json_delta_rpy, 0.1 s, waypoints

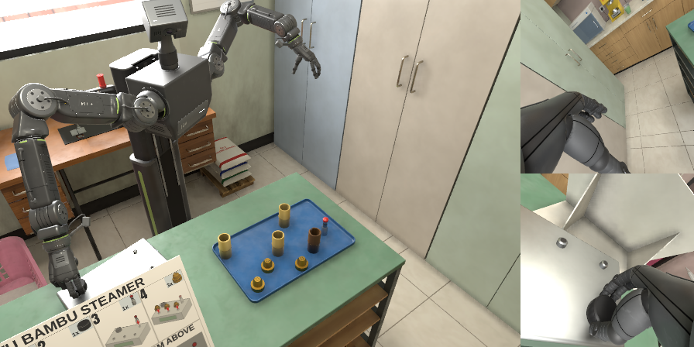R 204 -679 91, 0 0 -100, 77 -63 0, 31, tips 13 16 105, 20 60 105, 5 61 106, -8 34 49, -18 33 44. L 414 389 295, 0 0 -100, -100 0 0, 81, tips 13 10 103, 18 -89 104, 3 -90 105, -11 -90 102, -24 -88 86. Base. Camera 915 -991 929, -36 70 -62, 89 45 -2

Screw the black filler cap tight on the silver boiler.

{"right": {"position": {"x": -1.6, "y": 0.2, "z": 1.2}, "rotation": {"roll": 0.0, "pitch": 0.1, "yaw": 12.8}, "grip": 0.47, "thumb": {"thumb_x": -0.6, "thumb_y": -3.5, "thumb_z": 0.1}, "index": {"index_x": 0.8, "index_y": 3.9, "index_z": 0.2}, "middle": {"middle_x": 0.5, "middle_y": 4.3, "middle_z": 0.3}, "ring": {"ring_x": -0.1, "ring_y": 0.1, "ring_z": 0.7}, "little": {"little_x": 0.3, "little_y": -0.2, "little_z": 0.6}}, "left": {"position": {"x": -0.8, "y": 0.1, "z": 0.2}, "rotation": {"roll": -0.1, "pitch": -0.1, "yaw": 0.0}}}
